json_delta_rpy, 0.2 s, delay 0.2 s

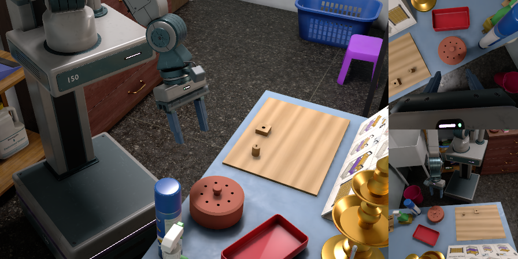R 610 -2 879, 36 0 -93, 0 -100 0, 60. Camera 1251 -527 1539, -60 50 -62, 64 77 0

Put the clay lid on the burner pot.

{}
